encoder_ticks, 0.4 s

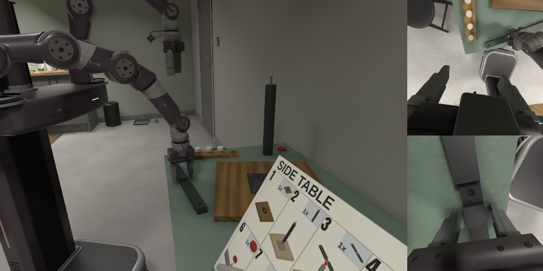R joints -44 86 12 48 0 35 -77, 412 157 15, -1 -1 -100, -85 -52 1, 56. L joints 29 5 15 110 0 50 -29, 350 349 406, 0 0 -100, 0 -100 0, 94. Torso joints 681. Base. Camera 674 -686 478, -19 93 -32, 98 19 -4
1543,3022,2181,2593,2053,2450,1168,56,2376,2108,2217,3304,2048,2612,1720,94,681,0,0,2048

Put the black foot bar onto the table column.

1540,3023,2183,2593,2044,2444,1178,24,2376,2108,2217,3303,2048,2612,1720,94,681,0,0,2048
